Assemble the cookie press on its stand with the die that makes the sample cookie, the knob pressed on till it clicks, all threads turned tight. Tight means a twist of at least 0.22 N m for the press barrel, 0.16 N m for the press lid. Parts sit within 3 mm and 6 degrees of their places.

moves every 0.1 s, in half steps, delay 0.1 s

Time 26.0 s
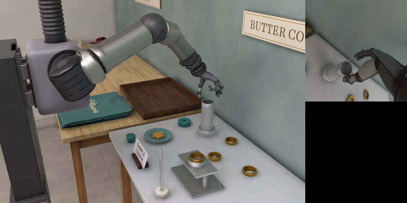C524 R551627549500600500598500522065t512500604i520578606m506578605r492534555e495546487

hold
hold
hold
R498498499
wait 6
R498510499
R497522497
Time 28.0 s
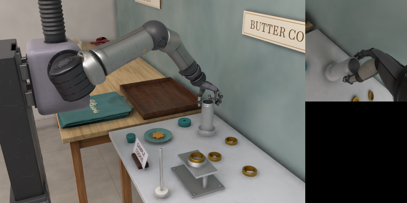C524 R551637549500600500598500522065t512500604i520578606m506578605r492534555e495551489

Rt500512500i500490499m500488500
Rt500512500i500489500m500488500
Rt500511500i500488500m500489500
Rt500501500i499500500m500501500
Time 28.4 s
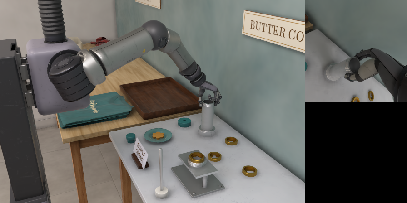C524 R550637549500600500598500522046t512509605i520568605m505567605r492534555e495551489

Rt501513499i499497500m500497499r500500498
Rt502526495i499491499m499492497
Rt502530493i499487498m499488496r500500497
Rt503530492i499483497m500485496
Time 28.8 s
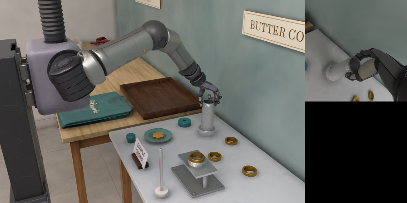C524 R550637549500600500598500522044t512512604i520569605m505568605r492534553e495551489

Rt503531492i498481497m500482496r500500498
Rr500500498
Ri498482497r500500498
Rt502529492i499485497m500486496r500500498
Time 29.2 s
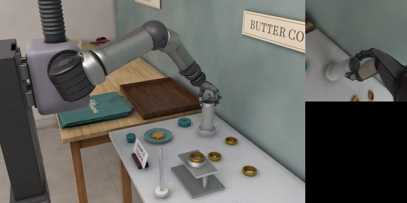C524 R550637549500600500598500522043t513511605i520567605m505566605r492534551e495551489

Rt501522495i499489498m500489497r500500498
Rr500501498
R498490500t501522496m501490498r500501498
R498476500t501523496
R498460500
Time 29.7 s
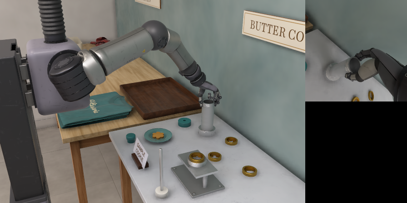C524 R550636549500600500598500522044t512510604i520567605m505566605r492535548e495551489

R498446499t502527494i498487498m500487496r500501499
R498442499t503530493i498485498m499486496
R498448499t503533491i498483497m499485495
R498464500
